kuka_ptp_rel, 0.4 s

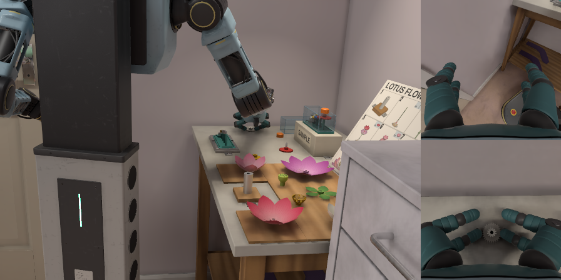R joints 17 26 -9 71 46 -43 64, 619 -323 791, 68 21 -70, 29 -96 0, 29, tips 19 -23 109, 19 23 109, -19 23 109, -19 -22 109. L joints -47 -2 20 125 67 -54 14, 315 230 807, 67 -47 -57, -57 -82 0, 112, tips 19 66 131, 19 -66 131, -19 -66 131, -19 66 131. Torso joints 734. Base. Camera -1006 -428 1218, 95 15 -29, 17 -99 4

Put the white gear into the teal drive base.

R: PTP_REL {A1 -0.14, A2 0.20, A3 0.15, A4 1.02, A5 -0.42, A6 -0.67, A7 0.74}
R: GRIP(14.7)
R: SET_thumb({thumb_x 0.0, thumb_y 3.9, thumb_z -2.1})
R: SET_index({index_x 0.0, index_y -6.1, index_z -3.2})
R: SET_middle({middle_x 0.0, middle_y -5.6, middle_z -3.3})
R: SET_ring({ring_x 0.0, ring_y 6.6, ring_z -3.4})
L: PTP_REL {A1 -0.08, A2 0.00, A3 0.06, A4 0.02, A5 0.15, A6 0.00, A7 -0.11}
